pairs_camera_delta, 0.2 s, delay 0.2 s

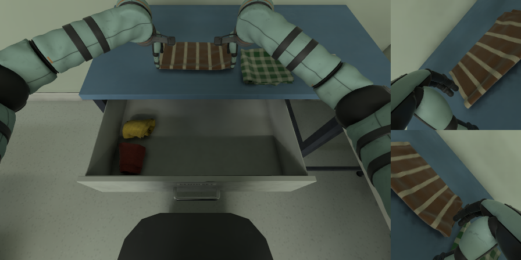R 120 -242 597, 0 50 87, 1 -87 50, 62, tips 13 2 104, 18 76 105, 4 77 105. L -122 -243 597, 0 49 87, -1 87 -49, 62, tips 13 -2 104, 18 -77 105, 3 -76 105. Base. Head 0 50. Camera 1294, 0 -48 -87

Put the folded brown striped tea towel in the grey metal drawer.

R: position x=+0 y=-39 z=+45 rotation rx=+0.6 ry=+0.0 rz=+0.0 thumb thumb_x=+0 thumb_y=+0 thumb_z=+0 index index_x=+0 index_y=+0 index_z=+0 middle middle_x=+0 middle_y=+0 middle_z=+0 | L: position x=+1 y=-39 z=+44 rotation rx=+0.6 ry=+0.0 rz=+0.0 grip=+1 thumb thumb_x=+0 thumb_y=+0 thumb_z=+0 index index_x=+0 index_y=+0 index_z=+1 middle middle_x=+0 middle_y=+0 middle_z=+0 | base forward=+0 left=+0 turn_left=+0.0 | head pan=-0.1 tilt=+0.0
